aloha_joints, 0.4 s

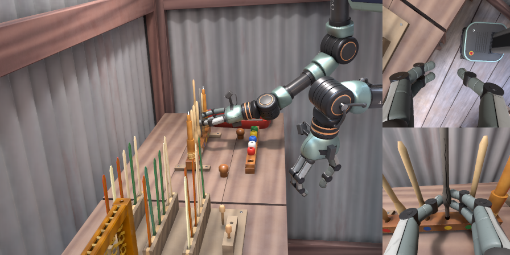R joints -16 9 80 79 32 31, 476 -420 97, 83 -51 -21, -53 -85 0, 8, tips 0 -13 145, 12 13 146, -12 12 147. L joints 2 -5 98 8 -100 1, 430 160 107, 0 -22 -98, -100 0 0, 41, tips 0 30 146, 12 -28 147, -12 -28 146. Torso joints 857. Base. Camera 993 929 613, -31 -88 -35, -93 36 -7
[0.035, -0.080, 1.718, 0.146, -1.747, 0.026, 0.33, 0.000, 0.030, 0.146, 0.012, -0.028, 0.147, -0.012, -0.028, 0.146, -0.286, 0.151, 1.397, 1.375, 0.551, 0.537, 0.07, 0.000, -0.013, 0.145, 0.012, 0.013, 0.146, -0.012, 0.012, 0.147, 0.857, 0.000, 0.000, 0.000]

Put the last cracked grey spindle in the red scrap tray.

[0.037, -0.080, 1.714, 0.146, -1.745, 0.026, 0.33, 0.000, 0.030, 0.146, 0.012, -0.029, 0.147, -0.012, -0.029, 0.146, -0.315, 0.161, 1.485, 1.482, 0.545, 0.424, 0.00, 0.000, 0.016, 0.127, 0.012, -0.012, 0.134, -0.012, -0.011, 0.135, 0.857, 0.000, 0.000, 0.000]
